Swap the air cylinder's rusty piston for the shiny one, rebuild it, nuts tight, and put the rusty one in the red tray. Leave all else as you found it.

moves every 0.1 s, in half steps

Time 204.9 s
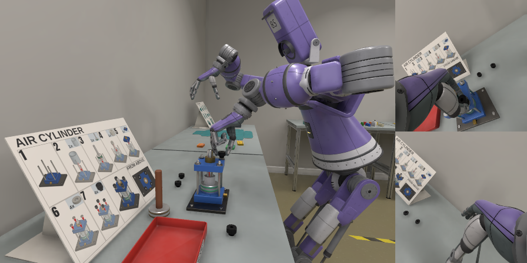C509 R509507527500600500400500503096t515488623i521606624m504606625r487607622e554484595 L521551442500600499599499486009t517470624i516437626m506455563r490458556e593492381

L502502499503584500500
L502502499503582500500
L500502497502580499500t499490497i502513496r500499499
L499502498502580499500
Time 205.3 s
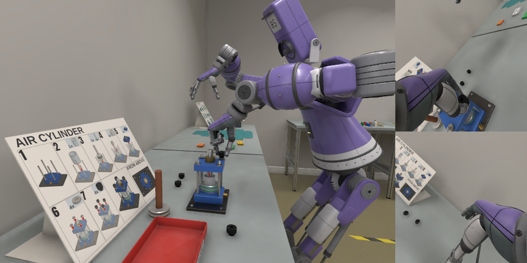C509 R509507528500600500400500503096t515488623i521606624m504606625r487607622e554484595 L521551442500600499572500430009t517469624i515436626m506455563r490457556e596493380

L499502498502584499500
L499500498502590499500
L500500500502598499500
L500500500500606497500
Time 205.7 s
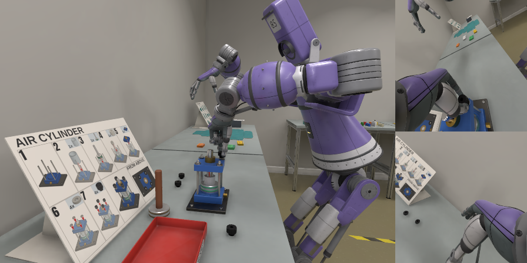C509 R509507528500600500400500503096t515488623i521606624m504606625r487607622e554484595 L521551442499600500511500401009t517469624i515436626m506455563r490457555e584492384

L499500498500608497500
L499500498500610497500e411496557
L500500500499610498500
L500500500499604498500e427490562
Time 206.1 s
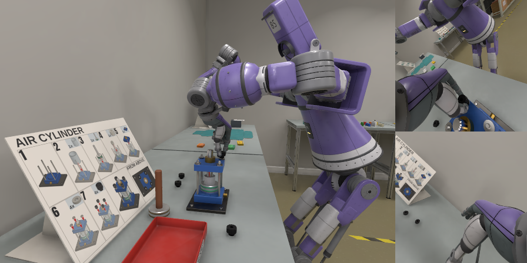C509 R509507528500600500400500503096t515488623i521606624m504606625r487607622e554484595 L521551442499600500434500425009t516469624i515436626m506455563r490457555e566492396

L499500498499584498500
L499500498499560498500e465492536
L500500500499534498500
hold
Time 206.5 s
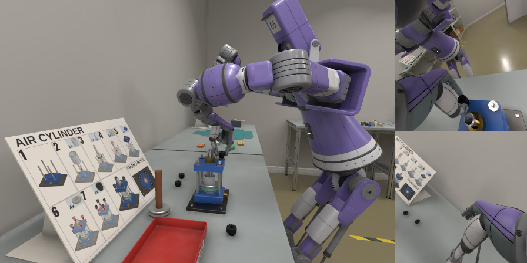C509 R509507528500600500400500503096t515488623i521606624m504606625r487607622e554485595 L521551442501600501407501463009t515469624i515436626m506455563r490457555e558490404

hold
hold
L499500498498498501500t500495499i501507498
L499500498498494501500t500499500i500499500
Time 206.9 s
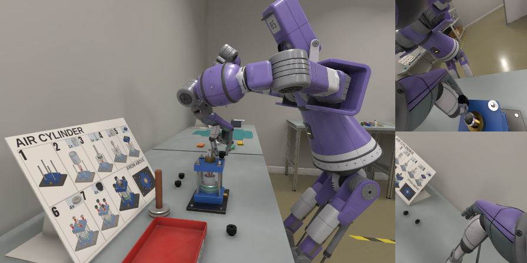C509 R509507528500600500400500503096t515488623i521606624m504606625r487607622e554485595 L521551442500600500407500463009t515470624i515436626m506455563r490457555e558490404

L499498498500478500500t500501500
L500496500501456502500t500502500i500499500
L502494499501426502500t500503500i500499500e545496458
L500492500500404500500t500503500i500498500
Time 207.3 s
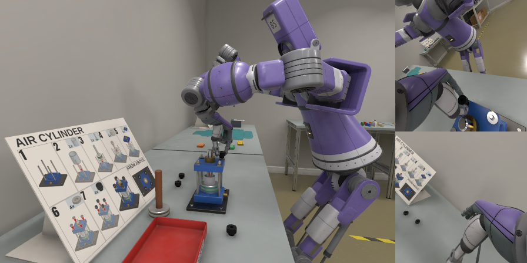C509 R509507527500600500400500503096t515488623i521606624m504606625r487607622e554484595 L520551442500600500424500435013t515472624i515433626m506455563r490457555e563490398

L500494500500390500500t500503500i500497500
L502500499503390500500t500501500i500498499
L500498500501390502500t501501500m500501504r500502504e588504446
L501498502501392502500m500501507r500503506
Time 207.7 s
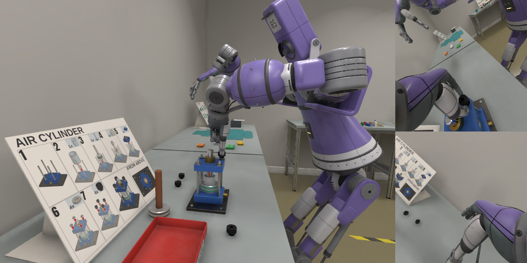C509 R509507527500600500400500503096t515488623i521606624m504606625r487607622e554484595 L520550442500600499497499400016t515474624i515430625m506456564r490458556e580491386

L501498502501398502500t500501500i500501500m500501507r500503507
L501498502501406502500i500501500m500500506r500501506
L501500502501414502500m500501503r500500504
L501500502501418502500m500500502
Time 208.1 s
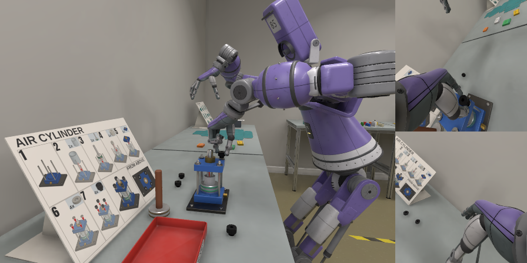C509 R509507527500600500400500503096t515488623i521606624m504606625r487607622e554484595 L521550442500600499564499423016t515475624i515431625m507457572r490460564e594493381

L501500502501418502500m500499502r500500501
L501500502500416500500r500500501
L498500501500416500500
L497500500501412502500e458482513
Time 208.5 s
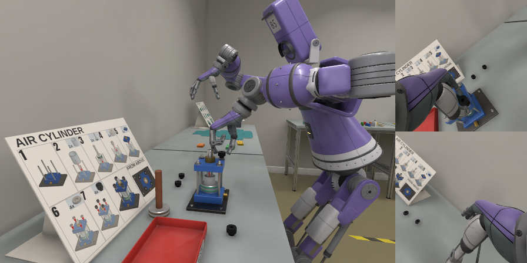C509 R509507527500600500400500503096t515488623i521606624m504606625r487607622e554484595 L521550442501600500599499483017t515475624i515431625m507456574r490460566e595494381

L497500500500404500500
L498498501498396501500
L498500501497390500500e393472551
L498502501499390498500
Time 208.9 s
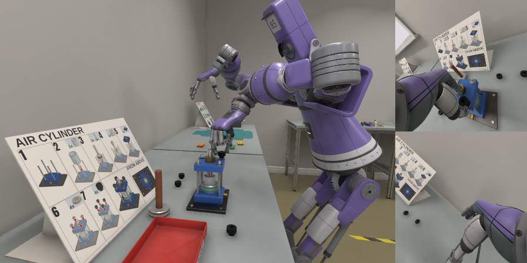C509 R509507528500600500400500503096t515488623i521606624m504606625r487607622e554484595 L520550443500600501582500557016t515475624i515431625m507456574r490460566e578489388

L500504500499388498500e400482572
L500508500497394497500
L500508500497416497500e441480557
L503504500497442497500e463472543
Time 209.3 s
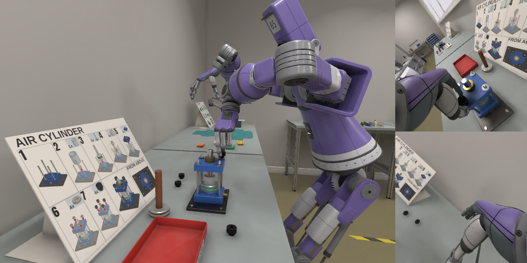C509 R509507528500600500400500503096t515488623i521606624m504606625r487607622e554484595 L520551443499600501531499595016t515475624i515431625m507456574r490460566e561485402

L503502500497470500500
hold
L500500500
hold
Lt500498500i500502500
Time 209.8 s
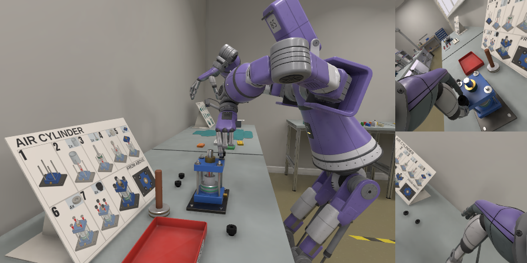C509 R509507527500600500400500503096t515488623i521606624m504606625r487607622e554484595 L521551443499600500518501598016t515475624i515431625m507456574r490460566e558483404

Lt500496500i500504500
hold
Lt500497500i500504500
Lt500497500i500504500
Lt499500500i500501500
Lt500496499i500504499m500500499r500500499
Lt501491497i501509497m500500497r500500497
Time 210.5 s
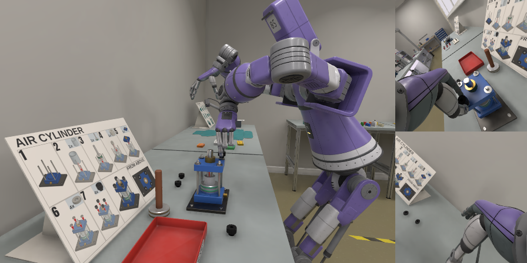C509 R509507527500600500400500503096t515488623i521606624m504606625r487607622e554484595 L521551443499600500518501598011t515471624i515435626m507456574r490460566e558483404

L500500500502504499500t501489497i501510497
L500500500502524499500m500500497r500500497
L500500500500548500500i502510497m500500497r500500497e524494476
L500500500500576500500m500500497r500500497
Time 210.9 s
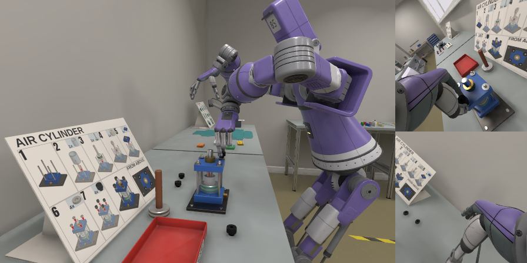C509 R509507527500600500400500503096t515488623i521606624m504606625r487607622e554484595 L521551443500600500536500593009t516470624i515436625m507456570r490460562e561483402

L499500498500600500500m500500497r500500497
L500500500500608500500e590512429
L500500500501610502500t500489497m500500497r500499497
L500500500501608502500
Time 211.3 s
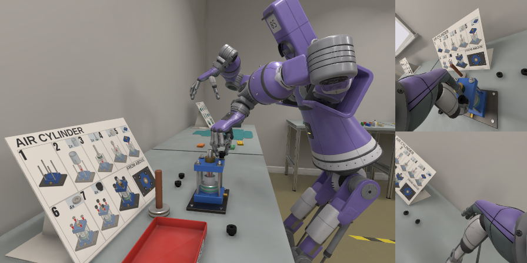C509 R509507527500600500400500503096t515488623i521606624m504606625r487607622e554485595 L521552443501600500587500549009t516470624i516437625m507456567r490460559e579486388

L500500500501604502500m500500497
L500500500502596499500m500500497r500499499
L500500500502588499500
L500500500503586500500
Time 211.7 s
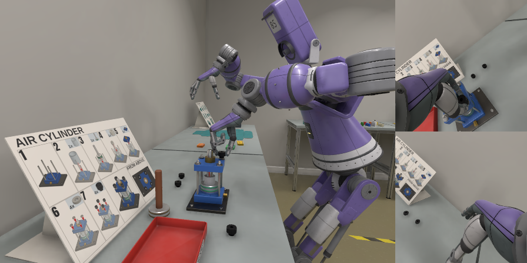C509 R509507527500600500400500503096t515488623i521606624m504606625r487607622e554484595 L521552443501600499597499476009t515470624i516436625m507456563r490458556e595493381

L499500498503580500500m500499500r500499499
L499500498500578500500
L499500498500582500500
L500500500500586500500
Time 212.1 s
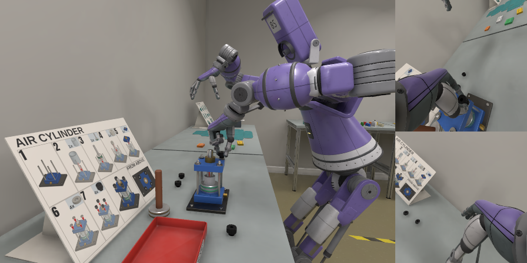C509 R509507528500600500400500503096t515488623i521606624m504606625r487607622e554484595 L521552442500600499566499425009t516470624i516436625m507455563r490457555e593493381

Re502500499 L500500500501590502500e446504518
L500500500500602500500
L500500500499608498500
L498500501499610498500
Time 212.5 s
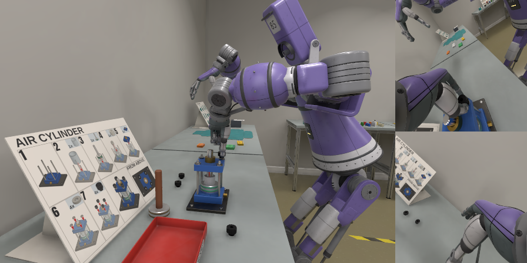C509 R509507527500600500400500503096t515488623i521606624m504606625r487607622e554484595 L521552442499600500490500400009t516469624i516436625m507455563r490457555e580493387

L500500500499614498500e408494559
L500500500499610498500
L501500502499604498500e431486561
L500500500497586500500
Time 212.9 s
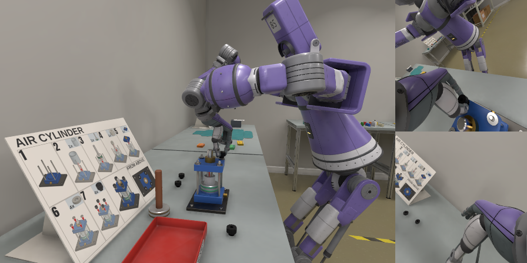C509 R509507527500600500400500503096t515488623i521606624m504606625r487607622e554484595 L520552443500600502420501440009t516469624i516436625m507455563r490457555e562492399

L500498500496558498500
L500498500496530498500
hold
hold
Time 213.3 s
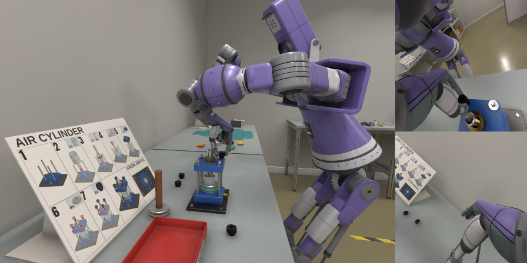C509 R509507527500600500400500503096t515488623i521606624m504606625r487607622e554484595 L520552443500600501407501463009t516469624i516436625m507455563r490457555e558491403

Lt499494498i501508498
L500498500498494501500t500498500i500502500
L500498500500478500500t500501500i500499500
L502496499500458500500t500501500i500499500e523494477
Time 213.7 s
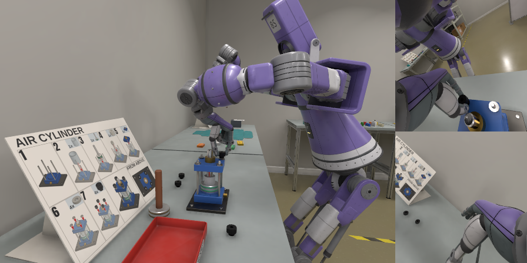C509 R509507528500600500400500503096t515488623i521606624m504606625r487607622e554484596 L520551443500600500410500456011t516471624i516435625m507455563r490457555e559491402

L502494499500428500500t500502500i500498500
L500492500500404500500
L502494499500392500500i500499500e579500438
L502498499501390502500t500502500m500501502r500501502
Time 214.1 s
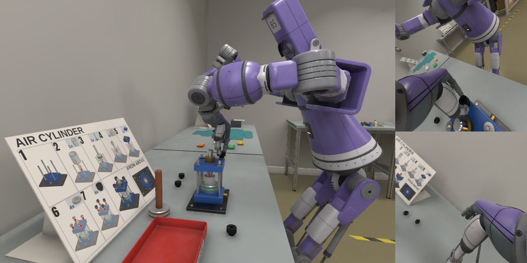C509 R509507527500600500400500503096t515488623i521606624m504606625r487607622e554484596 L520550443500600499447500415014t516472624i516433625m507455563r490457555e571491392

L500500500501388502500i500499500m500501506r500501505
L500500500501392502500t499502500r500503506
L502498499503398500500i499499500m499500506r500502506
L502500499501406502500t499501500m499500505r500501505
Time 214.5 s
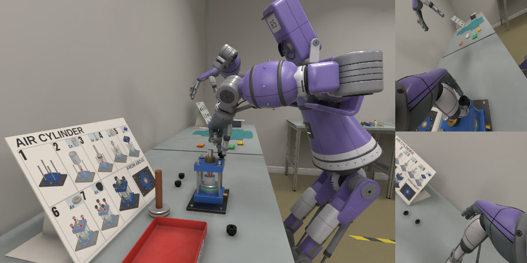C509 R509507527500600500400500503096t515488623i521606624m504606625r487607622e554484596 L521550442501600500535499406016t515474624i515432625m507456569r490460562e589493383

L501500502500414500500m500500502r500500504
L501500502500416500500m500500502
L501500502501418502500m500500502
L501500502501418502500e502496499
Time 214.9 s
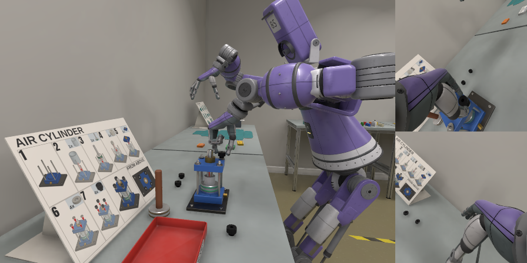C509 R509507528500600500400500503096t515488623i521606624m504606625r487607622e554484596 L521550442501600499580499440016t515475624i515431625m506456572r490460566e597495380

L500500500500416500500
L497498500498412501500m500500501
L497500500498400501500
L497500500500392500500
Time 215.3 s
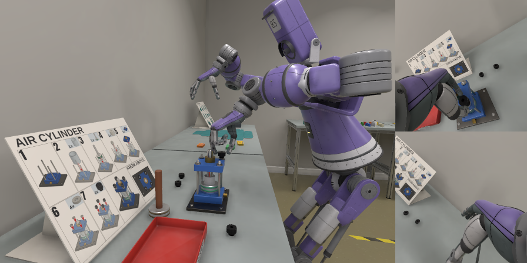C509 R509507527500600500400500503096t515488623i521606624m504606625r487607622e554484596 L521550442500600500599500512016t515475624i515431625m506457574r490460566e588492383

L498500501500390500500e395474553
L498502501497388500500e388468569
L500504500496386498500
L500506500497394497500e418484570
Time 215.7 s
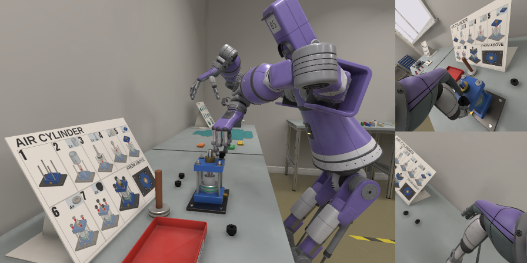C509 R509507528500600500400500503096t515488623i521606624m504606625r487607622e554484595 L520551442499600501558500581016t515475624i515431625m506457574r490460566e567488396

L500506500499420498500e445470556
L500504500499446498500
L503502500499472498500
L501500502499492498500
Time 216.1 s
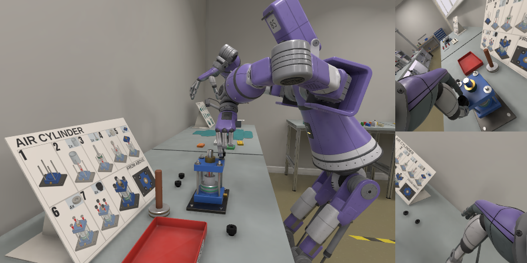C509 R509507528500600500400500503096t515488623i521606624m504606625r487607622e554484595 L521552443499600500518500598016t515475624i515431625m506457574r490460566e559485404

L500500500
hold
Lt500497500i500504500
Lt500496500i500505500
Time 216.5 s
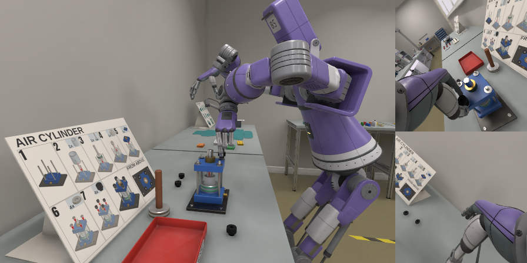C509 R509507527500600500400500503096t515488623i521606624m504606625r487607622e554484595 L521551443500600500518500598014t515473624i515433626m506457574r490460566e558485404

Lt500496500i500506500
Lt500496500i501506500
Lt500498500i500504499
Lt501493498i501508497m500500498r500499498
Lt501489497i502511496m500500497r500500497
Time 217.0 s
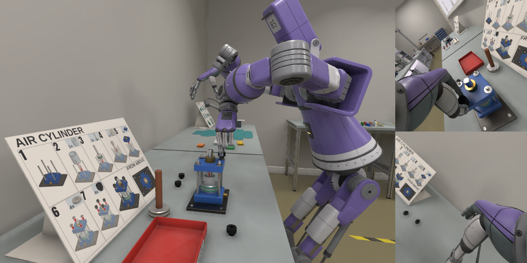C509 R509507527500600500400500503096t515488623i521606624m504606625r487607622e554484595 L521552442500600500518500598010t515472624i515436625m506456573r490460565e558485404

Lm500500497r500500497
L500500500500506500500t501489497i502511497m500500497r500500497
L500500500500526500500m500500497r500500497
L500500500500552500500m500500497r500500497e526492475
